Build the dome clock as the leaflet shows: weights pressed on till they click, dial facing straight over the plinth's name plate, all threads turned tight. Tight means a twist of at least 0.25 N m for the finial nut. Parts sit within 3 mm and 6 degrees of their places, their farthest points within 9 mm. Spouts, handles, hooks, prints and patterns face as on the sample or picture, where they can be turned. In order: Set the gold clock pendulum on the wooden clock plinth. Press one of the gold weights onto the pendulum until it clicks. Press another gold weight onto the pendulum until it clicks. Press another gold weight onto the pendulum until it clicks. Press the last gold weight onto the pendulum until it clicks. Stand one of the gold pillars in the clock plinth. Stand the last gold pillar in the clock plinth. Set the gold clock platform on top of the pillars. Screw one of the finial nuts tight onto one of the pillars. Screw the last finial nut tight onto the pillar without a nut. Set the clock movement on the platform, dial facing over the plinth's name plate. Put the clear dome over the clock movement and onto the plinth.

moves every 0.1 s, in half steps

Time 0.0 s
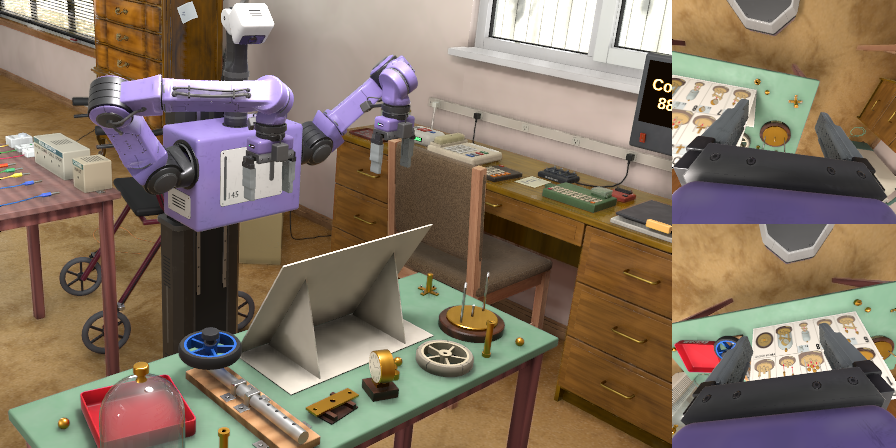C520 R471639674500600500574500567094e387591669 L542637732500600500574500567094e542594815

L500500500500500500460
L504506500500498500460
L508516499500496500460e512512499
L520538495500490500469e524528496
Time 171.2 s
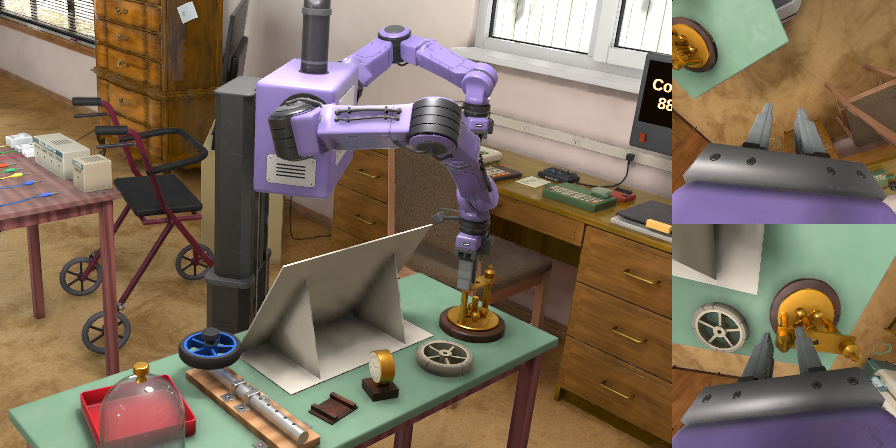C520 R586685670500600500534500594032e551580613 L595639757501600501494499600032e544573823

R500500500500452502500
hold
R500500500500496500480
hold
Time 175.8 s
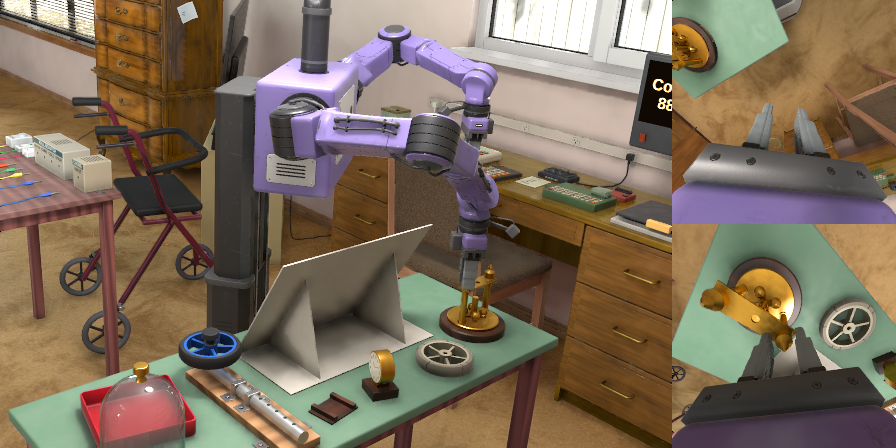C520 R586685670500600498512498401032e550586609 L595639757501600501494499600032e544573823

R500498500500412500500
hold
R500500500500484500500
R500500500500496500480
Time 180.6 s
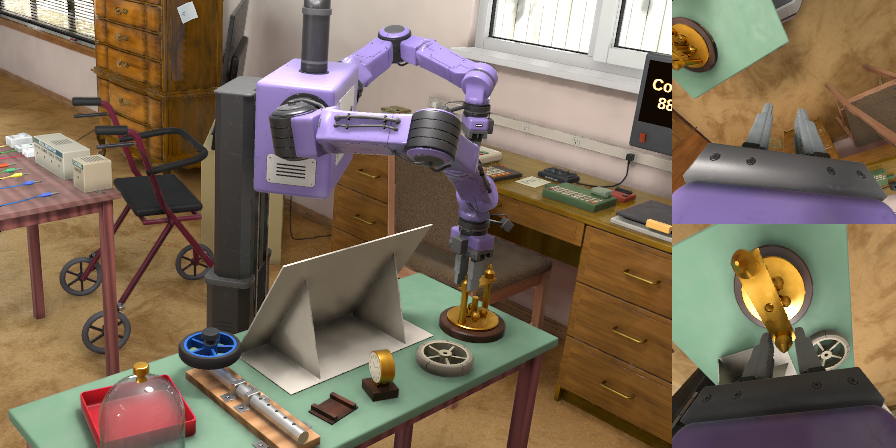C520 R586685670500600498556498417031e550585610 L595639757501600501494499600032e544573823

R500464500
R500458500
R498464500
R500474500
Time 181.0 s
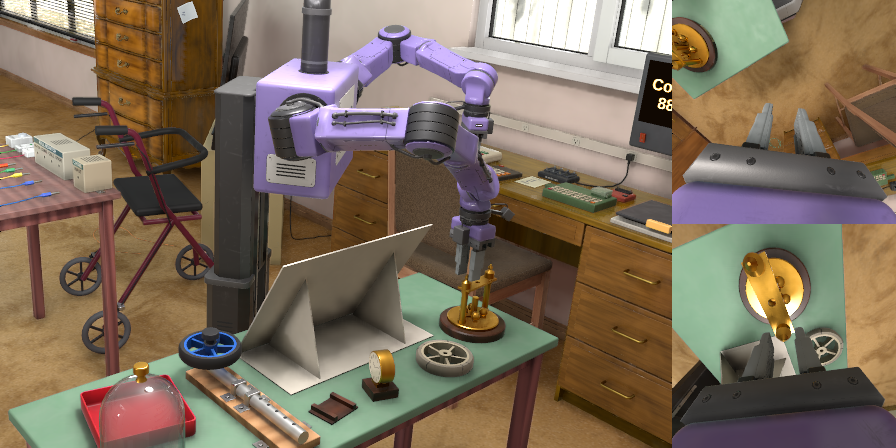C520 R586679670501600498558498418031e549581609 L595639757501600501494499600032e544573823

hold
hold
hold
hold
Re499512492
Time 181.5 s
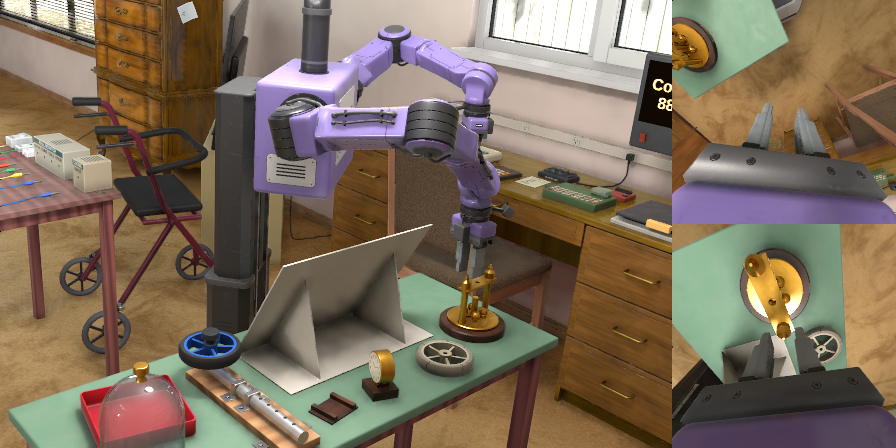C520 R586678670501600498557498418031e548580609 L595639757501600501494499600032e544573823

Re495538480
Re492562469
Re486576463
Re484582467 Le500500500
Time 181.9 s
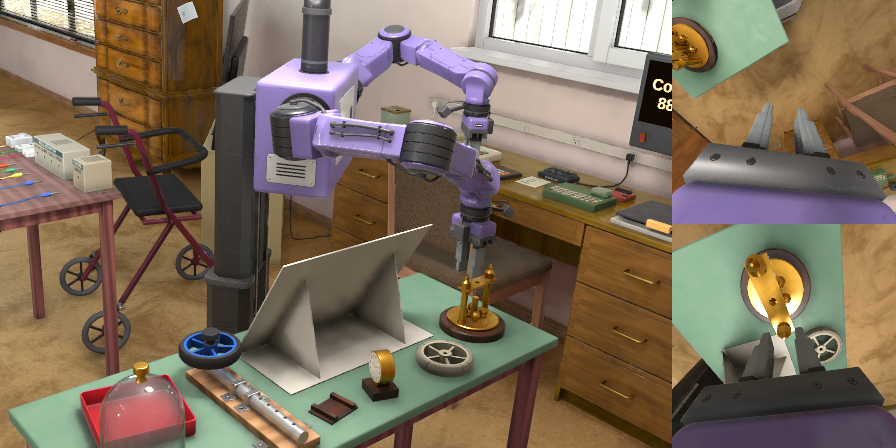C520 R586678670501600499558498418031e547589605 L595639757501600501494499600032e544573823

Re482582471
Re483572479
hold
hold
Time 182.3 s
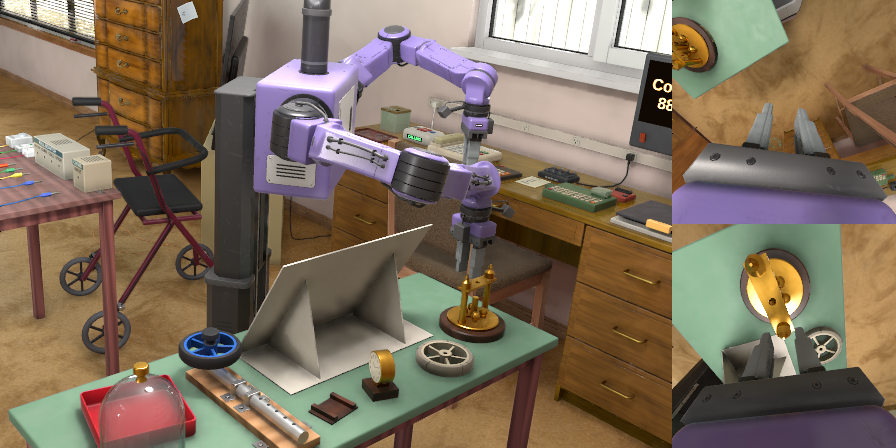C520 R586678670501600499557498418031e545601601 L595639757501600501494499600032e544574823

hold
hold
R500498500500500500514
R498490500500506500500
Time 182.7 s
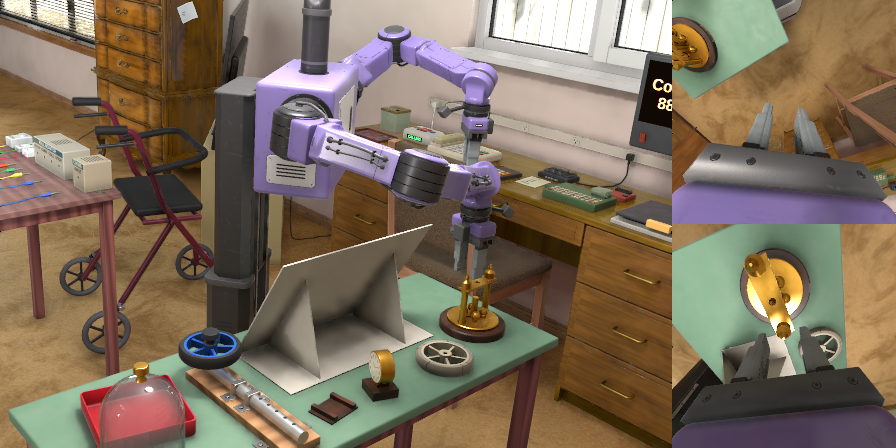C520 R586678670501600498557498418045e545601601 L595639757501600501494499600032e544573823

R498478498500514500500
R493468489500526500500
R485464479500534500500
R472474462500542500500
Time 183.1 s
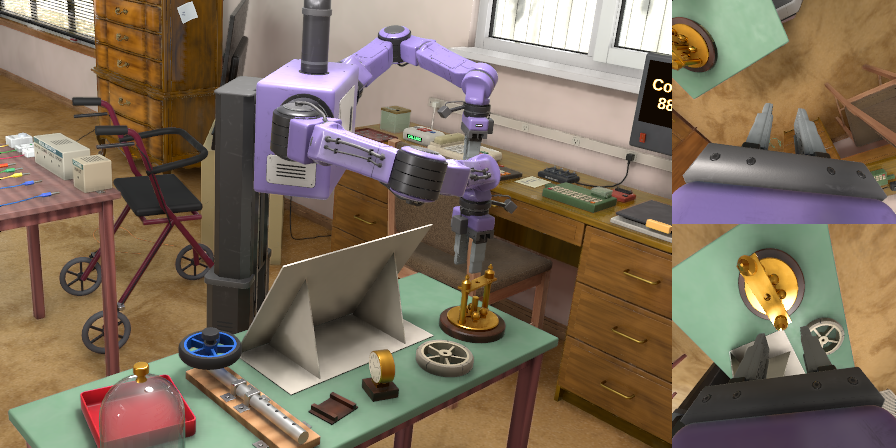C520 R584673668501600499544498410045e543599599 L595639757501600501494499600032e544573823

R461486449500544500500
R454498439500546500500
R450506435500546500500e440510442
R450510433500546500500e434516443
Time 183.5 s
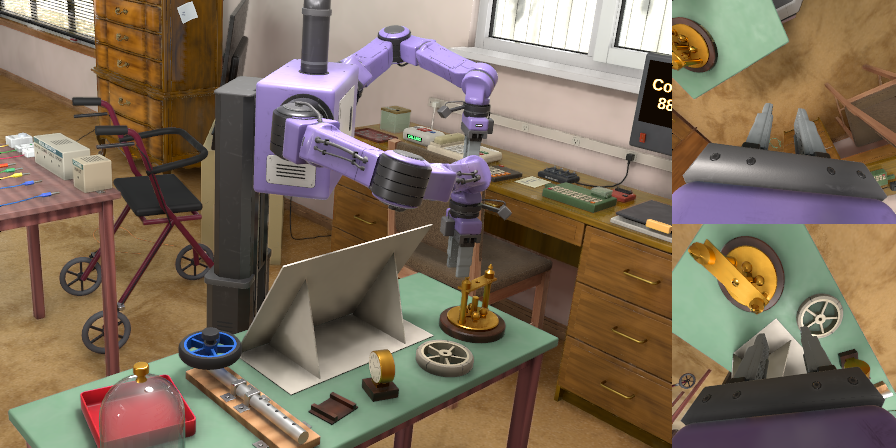C520 R577672658501600499519499402045e535599590 L595639757501600501494499600032e544574823

R450510433500546500500
R451510431500544502500
R449512430500544502500
R449512430500546500500
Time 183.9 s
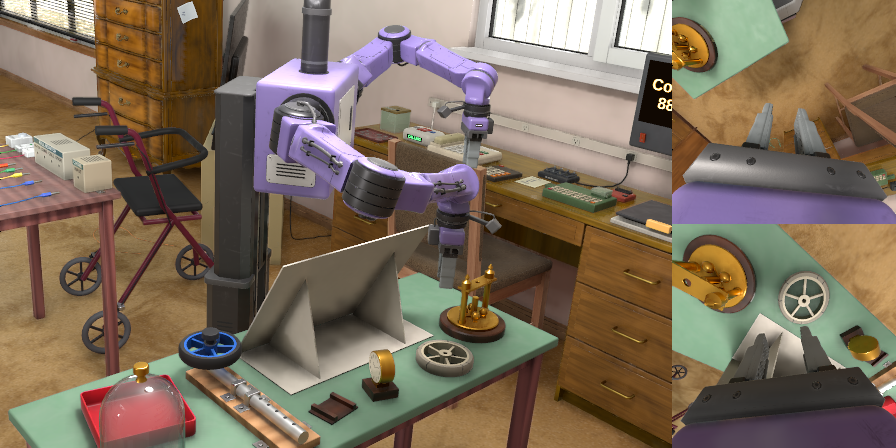C520 R568674646500600499492499400045e523601581 L595639757501600501494499600032e544573823

R448512432500546500500
R448510432500546500500
R448510432500544500500
R448510432500546502500
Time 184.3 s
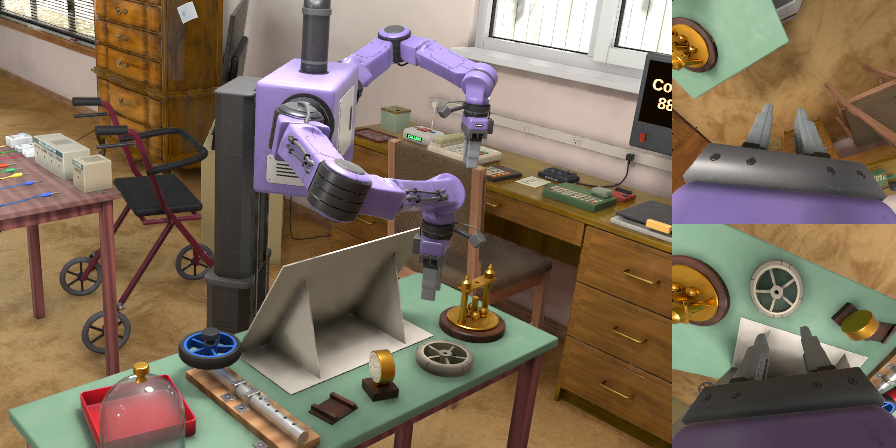C520 R560676635500600499466499406045e508601574 L595639757501600501494499600032e544573823

R448510432500546502500
R451510431500546500500
R451510431500546500500
R451510431500544500500
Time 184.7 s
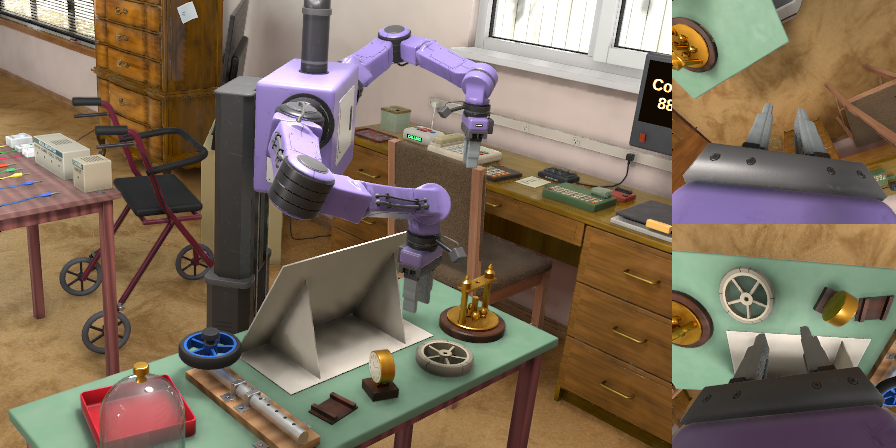C520 R551678623500600500442500419045e492599571 L595639757501600501494499600032e544573823

R450512433498544500500
R448512432498546500500
R448510432500546500500
R448510432500546500500
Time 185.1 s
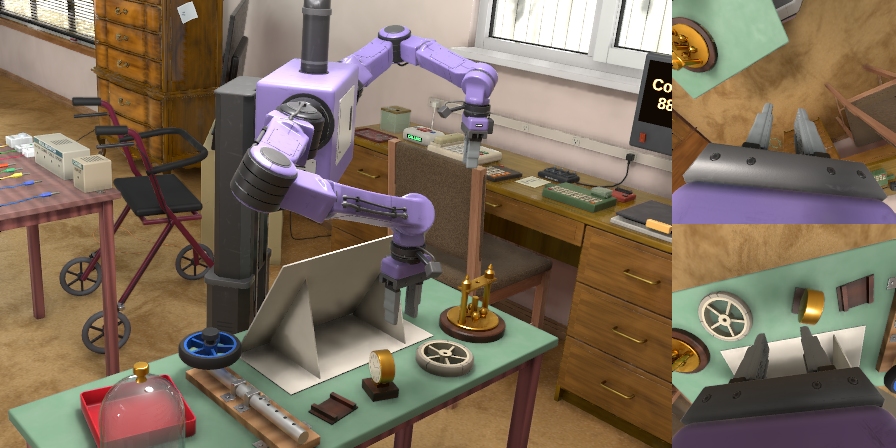C520 R543680611500600500422500437045e476597571 L595639757501600501494499600032e544573823

R450512435500546502500
R460524443500544502500
R469534456500542500500
R482538473500532500500
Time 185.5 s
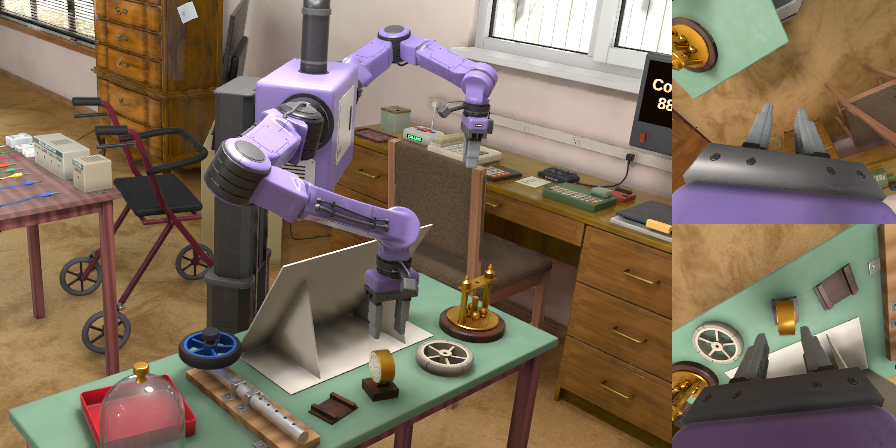C520 R536684602500600500409500459045e465595573 L595639757501600501494499600032e544573823

R491536487498522500500
R496524496
hold
hold
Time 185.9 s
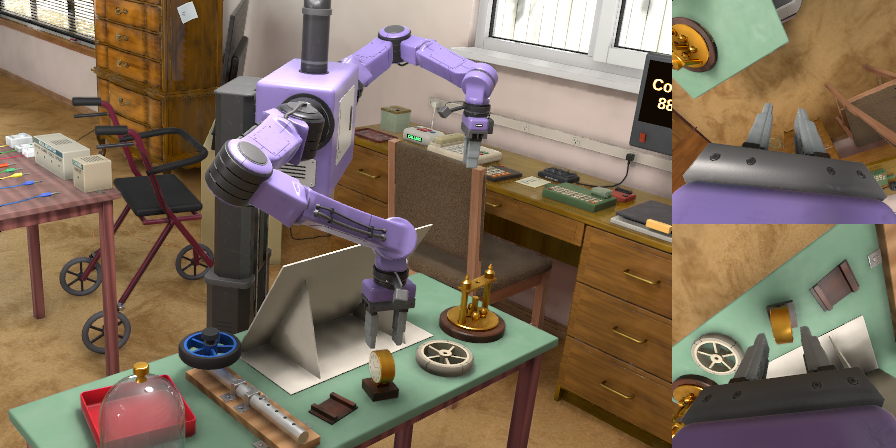C520 R535688601499600499406499466045e466596573 L595639757501600501494499600032e544573823

hold
R502510502502500500500
R502524504502502498500
R502544506
R502556506
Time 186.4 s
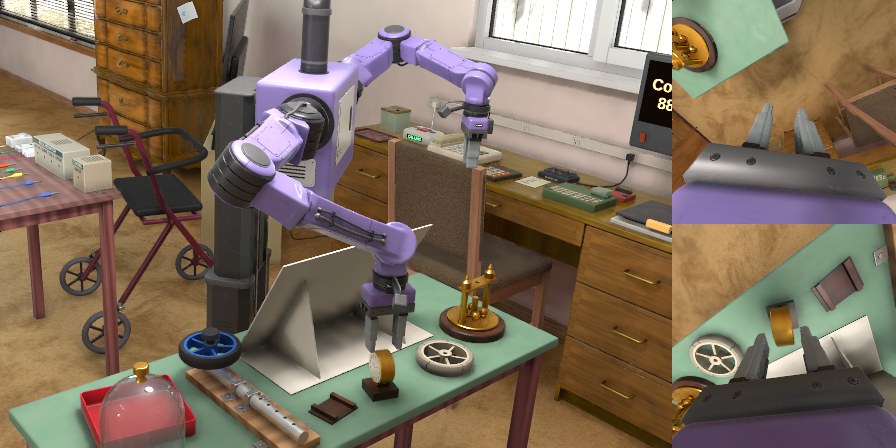C520 R535691602500600500406500466045e467596573 L595639757501600501494499600032e544573823

R502554502
R500544502
R500526500
R498512500
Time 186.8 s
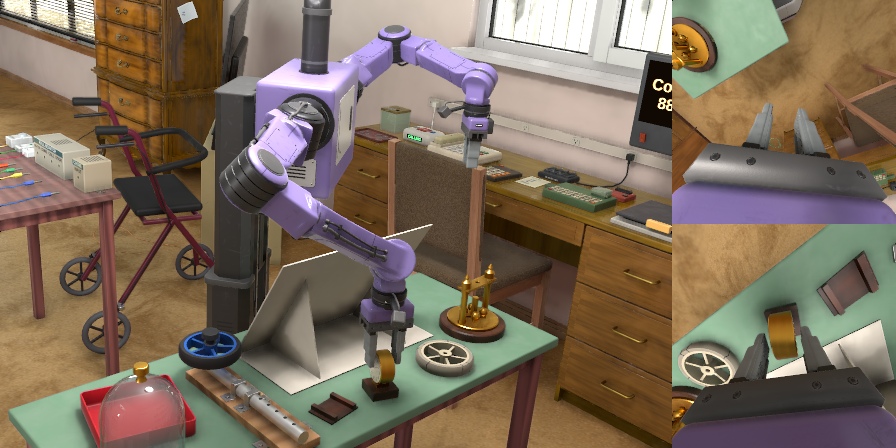C520 R536699602500600500406500466045e472598572 L595639757501600501494499600032e544573823

hold
hold
hold
R500500500500500500460
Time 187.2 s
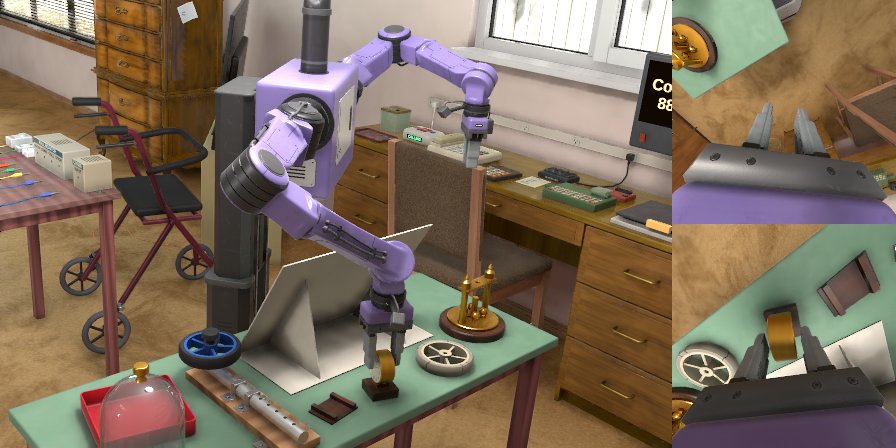C520 R535700602500600500406500466045e472598572 L595639757501600501494499600032e544573823

R500500500500500500460
R500500500500500500460
R500500500500500500470
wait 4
R500488500
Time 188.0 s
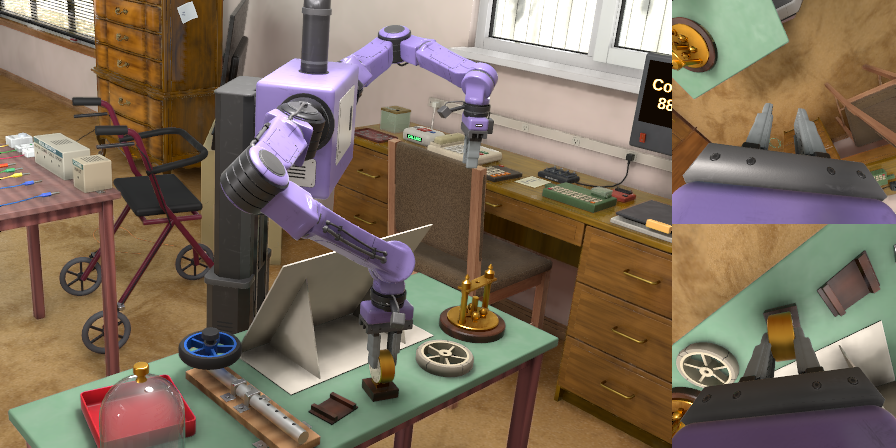C520 R535700602500600500406500466029e473598572 L595639757501600501494499600032e544573823

R502474502500502500500
R512448507500508500500
R523430516500516500500
R550428531500524500500
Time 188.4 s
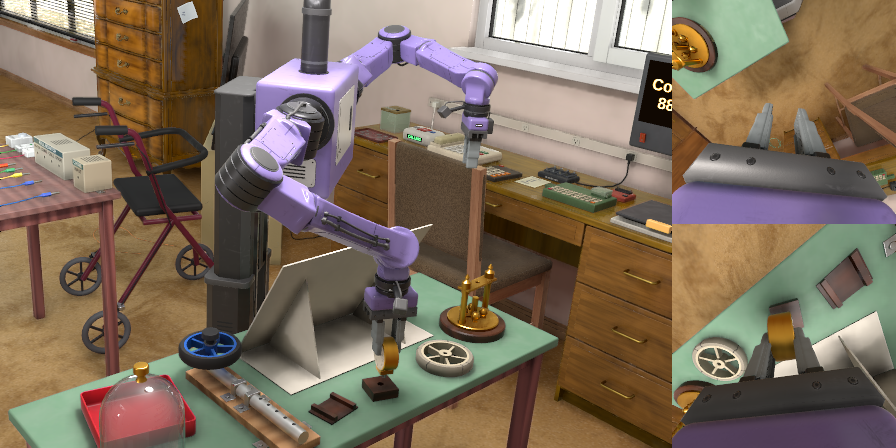C520 R538691603500600500404500472029e470597572 L595639757501600501494499600032e544573823

R577440549500530500500
R596452563500532500500
R606456567500534500500
R606458569502534500500e622510504
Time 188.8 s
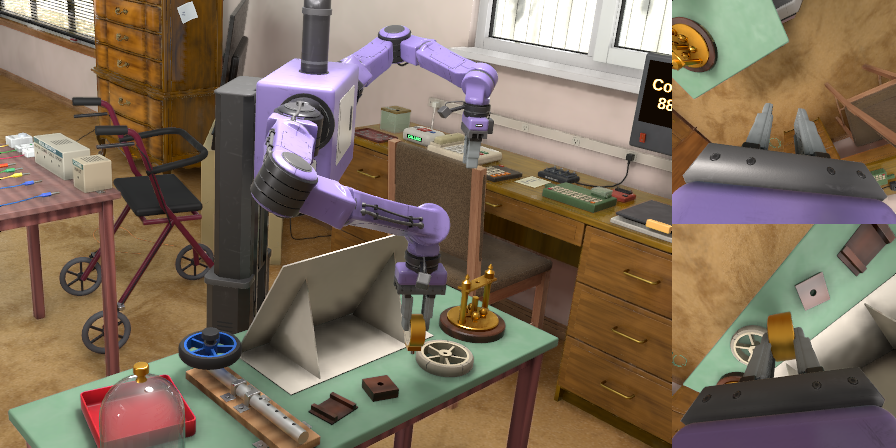C520 R554683613500600500400500491029e485598570 L595639757501600501494499600032e544573823

R604456569500534500500e619514512
R597458575502534500500e615514520
R595456581500534500500e616506528
R586456588500536500500
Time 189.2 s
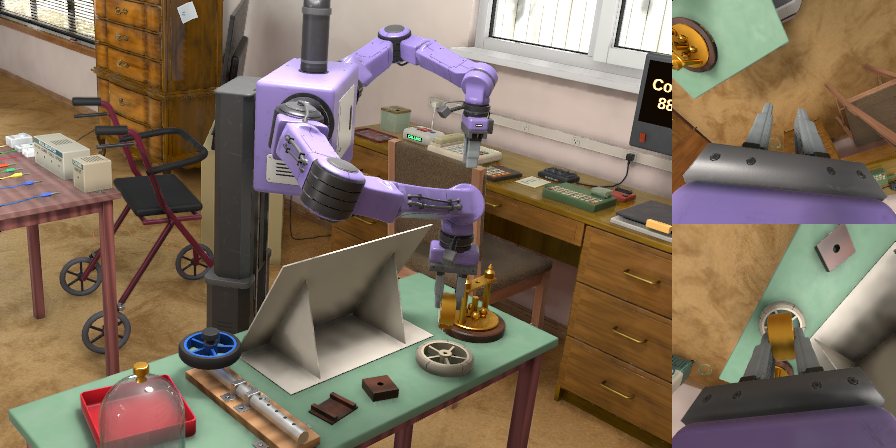C520 R570676626499600500401499511029e505600573 L595639757501600501494499600032e544573823

R580456594500536498500
R571456601500536498500
R561456608500534498500
R552454614500534500500
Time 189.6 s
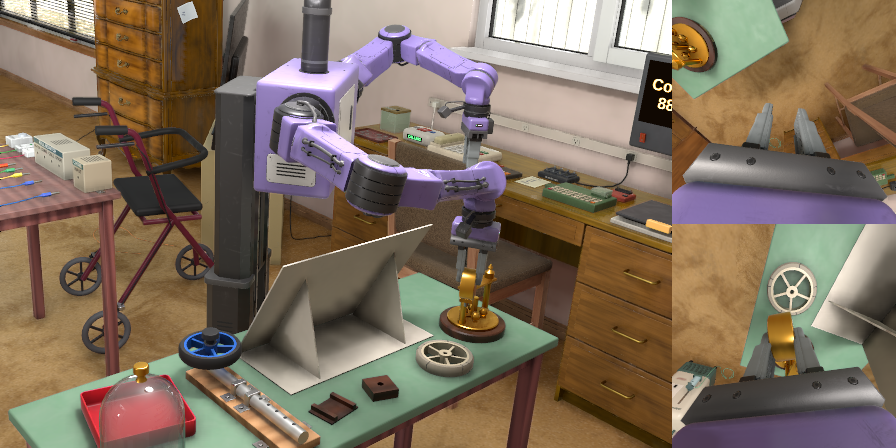C520 R582668643500600500405500532029e524600581 L595639757501600501494499600032e544573823

R544456615502534500500
R540456617502534500500
R536460619502534498500
R536464619500536498500
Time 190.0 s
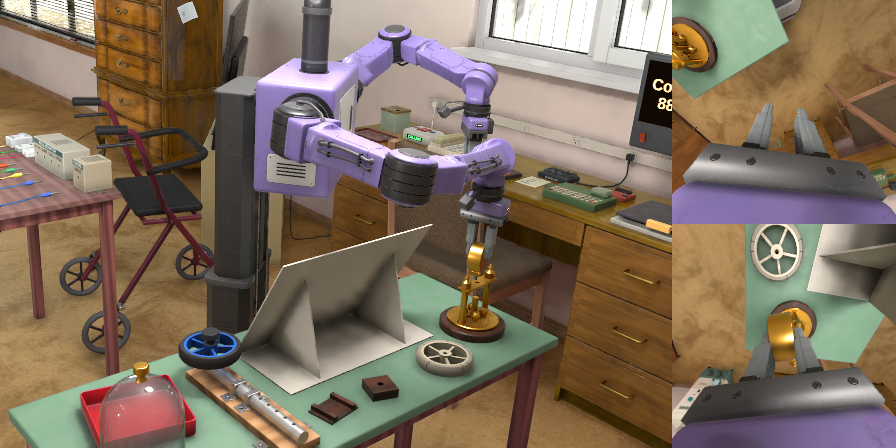C520 R589661663499600501413499550029e539599593 L595639757501600501494499600032e544573823

R535478613500536500500
R528510590500536500500
R518542563502534500500
R510554533502526498500
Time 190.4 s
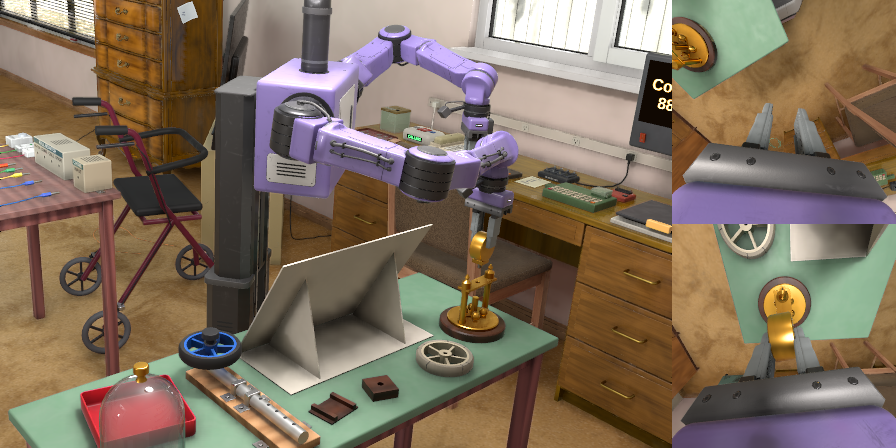C520 R594664678499600501426499567029e548601607 L595639758501600501494499600032e544573823

R503546512
R500528502
R498512500500502500500
R498504500
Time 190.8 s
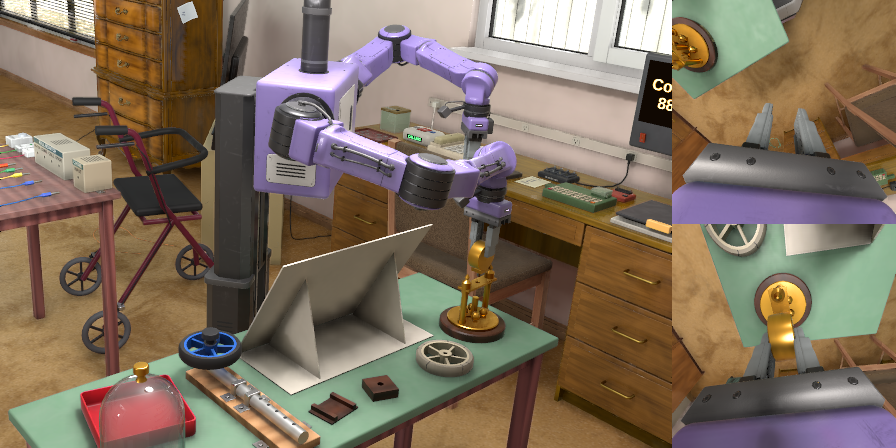C520 R594668679500600501429499570029e549605608 L595639757501600501494499600032e544573823

hold
hold
hold
R500506498
R500512498498498498500
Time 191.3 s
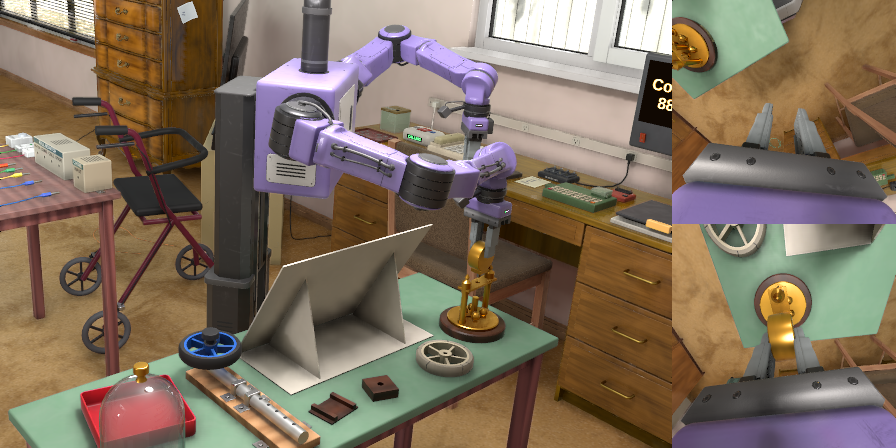C520 R594669679500600501429499570029e549606608 L595639757501600501494499600032e544573823

R500518498
R500518498
R500520498
R500520500
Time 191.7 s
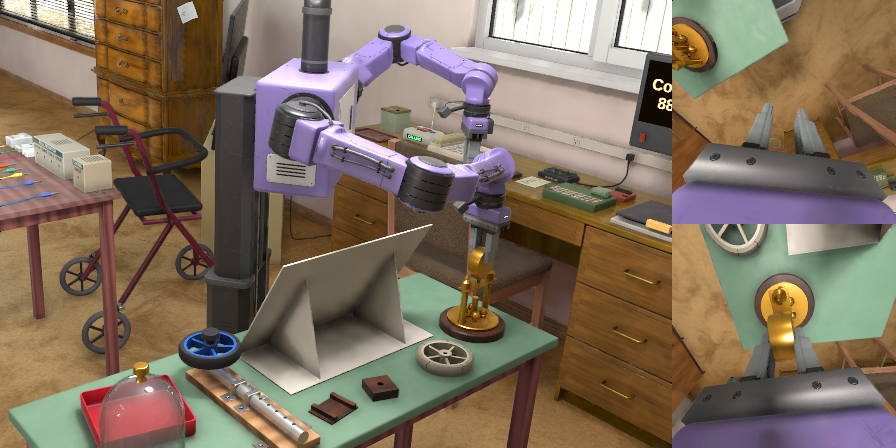C520 R594672678500600500428500570029e548607608 L595639757501600501494499600032e544573823

R498520500
R500526500
R502516500
hold
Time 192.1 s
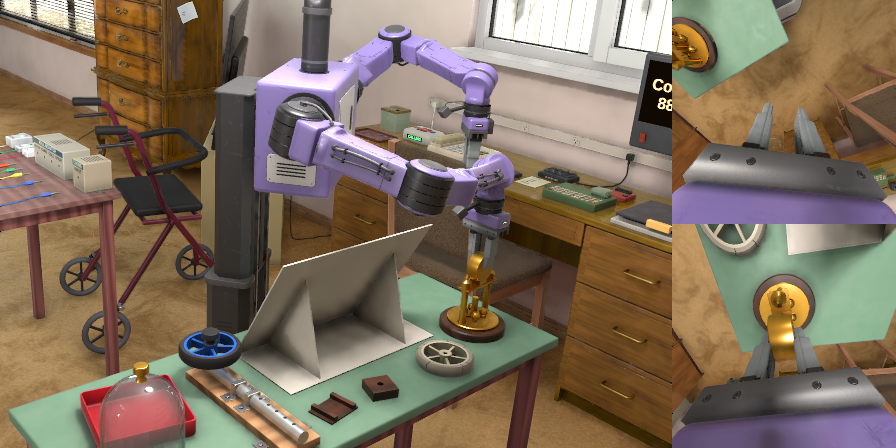C520 R594675679500600500428500570029e548609609 L595639757501600501494499600032e544573823

hold
R500502500500500500500
hold
hold
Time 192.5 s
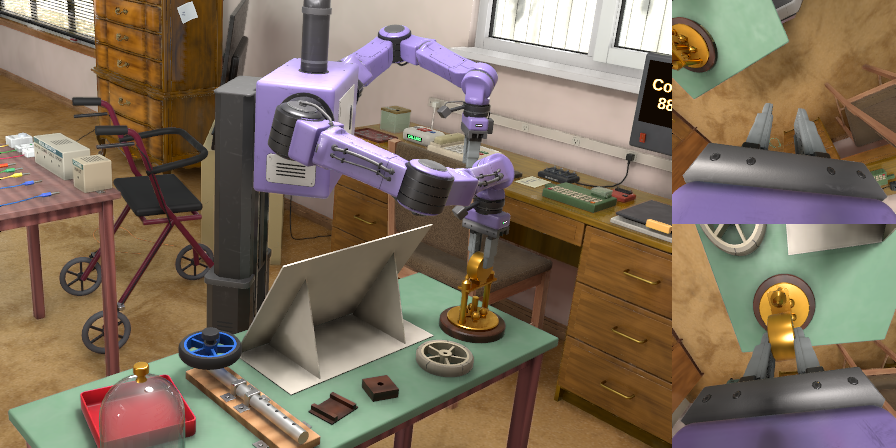C520 R594675679500600500428500570029e548609609 L595639757501600501494499600032e544573823

R500504500500500500513
hold
hold
hold
R500496500
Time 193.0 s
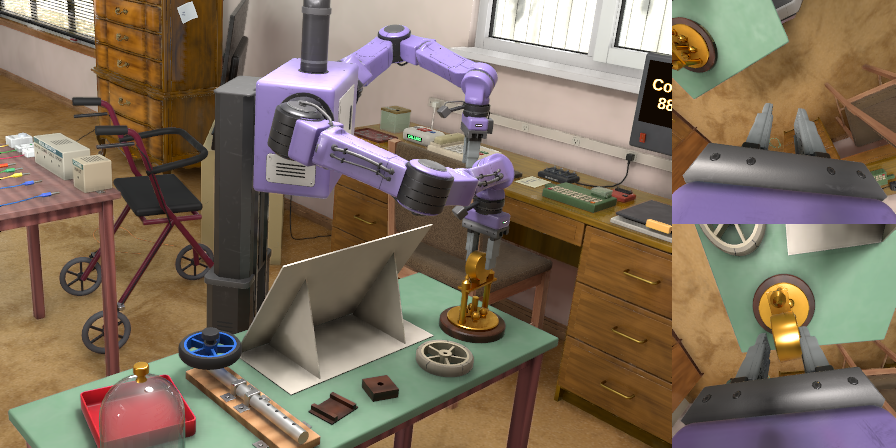C520 R594675679500600500428500570042e548609609 L595639757501600501494499600032e544573823

R500482500
R500456498500498498494
R500422498500496498500
R493396489502490498500
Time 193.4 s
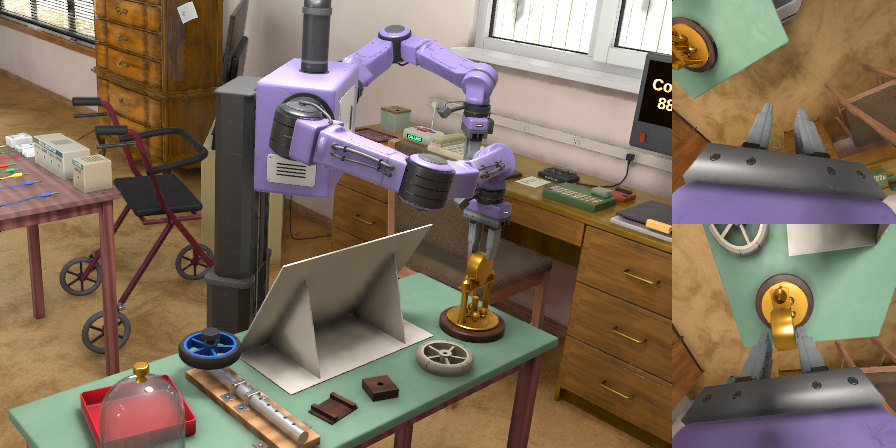C520 R594667678501600500427500569036e548605608 L595639757501600501494499600032e544573823

R482382475504482498500
R463392449504478498500
R447416422504476496500
R432446401504476498500
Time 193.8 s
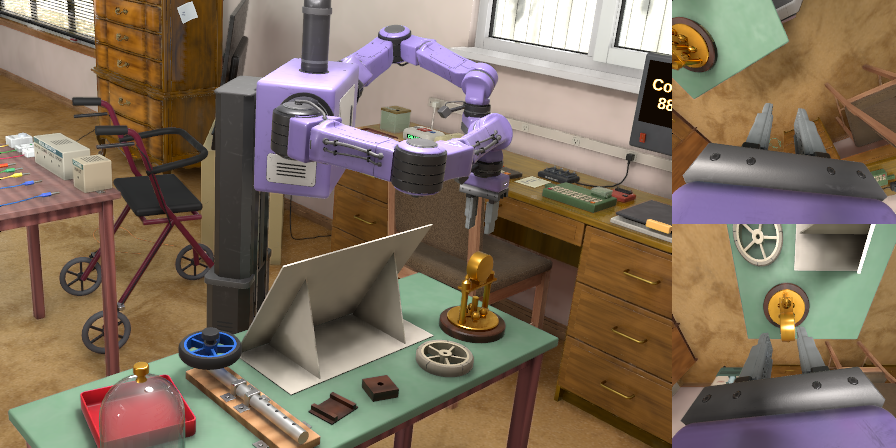C520 R588650669503600503419501559036e543596599 L595639757501600501494500600032e544573823

R423470391504478498500
R419488386504480498500
R417496386504480498500
R417500386504480500500
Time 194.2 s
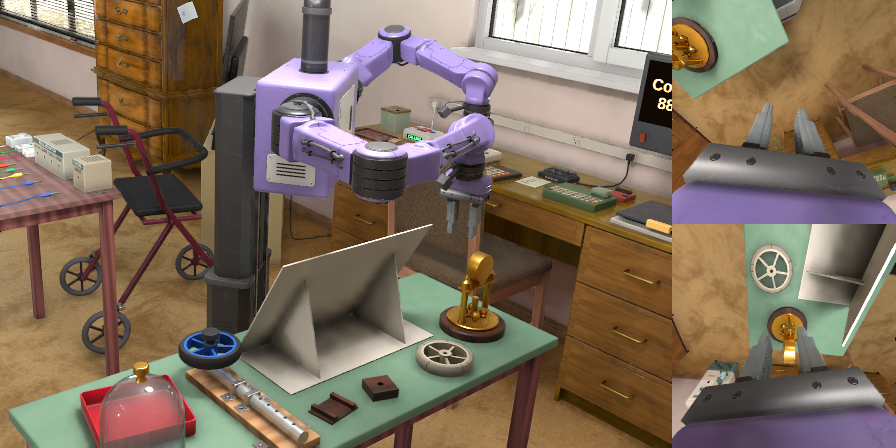C520 R575647650504600506413501549036e525594582 L595639757501600501494499600032e544573823

R418500384504480500500
R417500386504480500500
R418500384504480500500
R418498384504480500500
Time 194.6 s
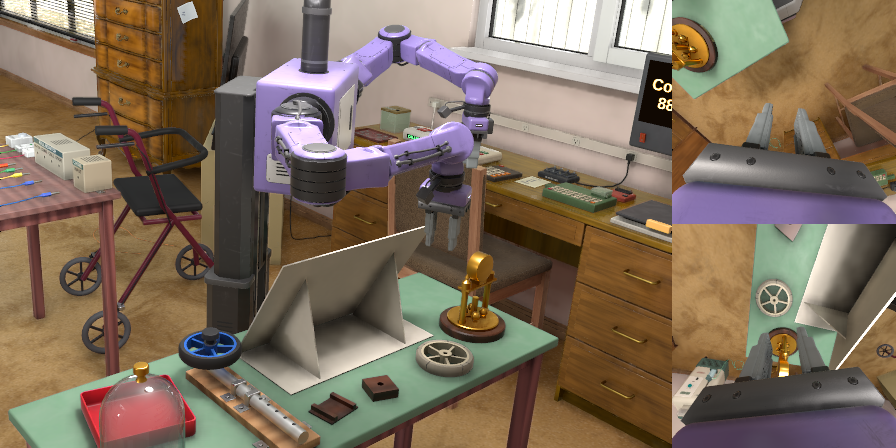C520 R561647631504599509408500539036e499594572 L595639757501600501494499600032e544573823

R418498384504480500500
R418500384504480500500 L500500500
R418500384502480500500
R416500384504480500500e355498536 Le500502500
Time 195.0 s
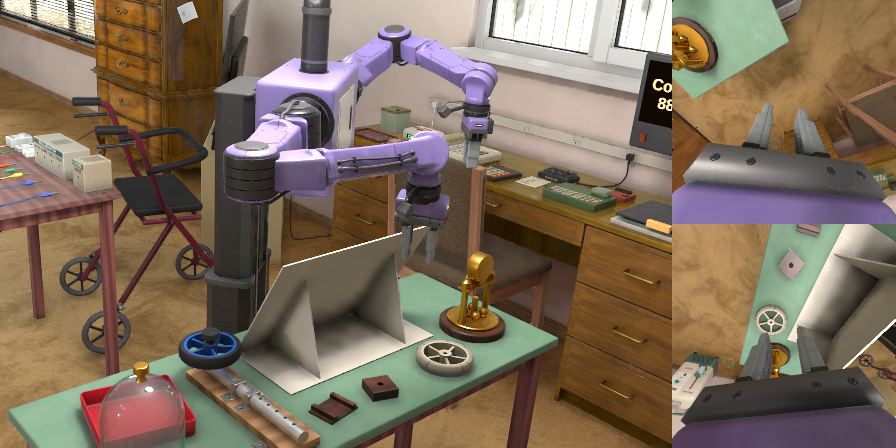C520 R548647612504599512404500527036e471595572 L595639757501600501494499600032e544573823

R415500386504480500500
R413500386504482500500
R411498388504482500500
R407498392504480500500
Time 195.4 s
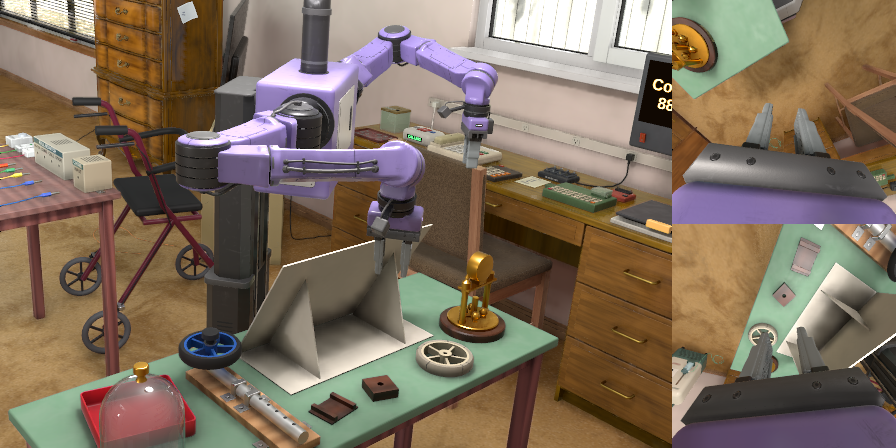C520 R533646593503599516401500517036e450594580 L595639757501600501494499600032e544573823

R401498395504480500500
R397500399504480500500e426470559
R392498403504480500500
R388498406504480502500
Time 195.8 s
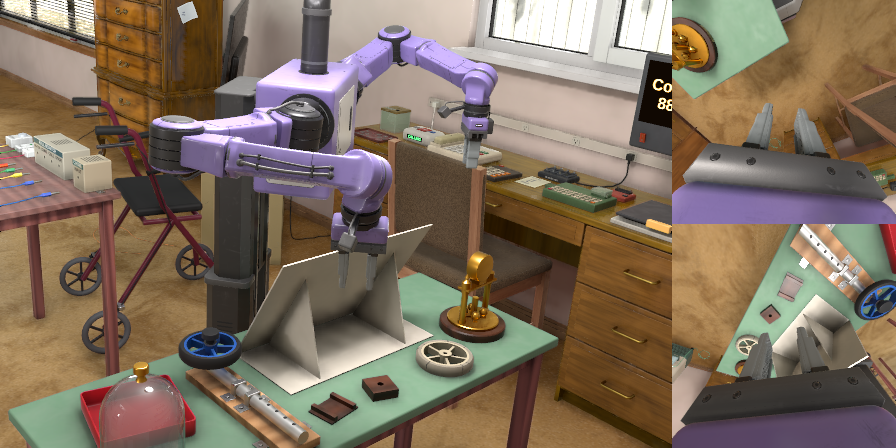C520 R516646576501598519400500505036e437590590 L595639757501600501494499600032e544573823

R388498410504480502500
R386498412504480502500
R385498414504480502500
R385498414504480502500
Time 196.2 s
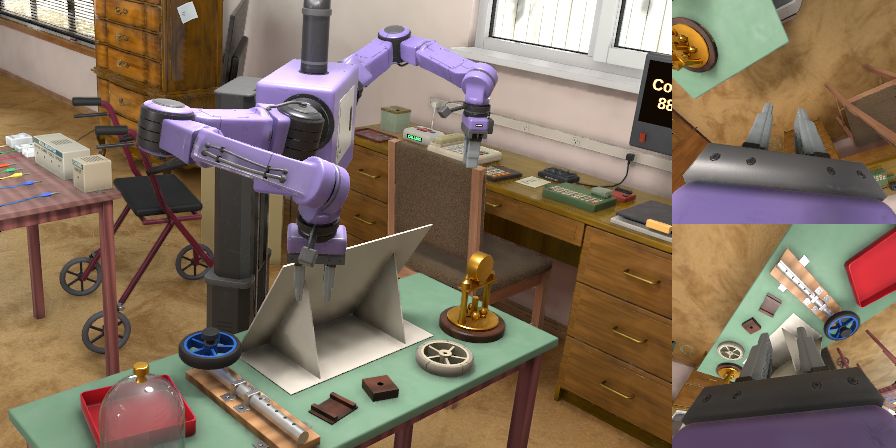C520 R497646561498598522400500493036e430585597 L595639757501600501494499600032e544573823

R385498414504482502500
R384498414504482502500
R386498412504480502500
R386498412504480502500e515468493
